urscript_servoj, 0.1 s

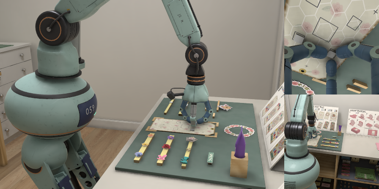R joints -4 44 107 -1 24 -85, 468 38 15, 0 0 -100, -1 100 0, 17, tips 0 -16 133, 14 8 133, -14 8 133. Torso joints 303. Base. Camera 588 -985 446, -28 91 -30, 96 28 -2
servoj([-0.0781, 0.7606, 1.8621, -0.0226, 0.4153, -1.4795])
rq_move(225)
set_thumb([0.000, -0.016, 0.133])
set_index([0.014, 0.008, 0.133])
set_middle([-0.014, 0.008, 0.133])
set_torso([0.303])
set_base([0.000, 0.000, 0.0000])

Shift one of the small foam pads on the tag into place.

servoj([-0.0781, 0.7581, 1.8630, -0.0226, 0.4168, -1.4796])
rq_move(224)
set_middle([-0.015, 0.008, 0.133])
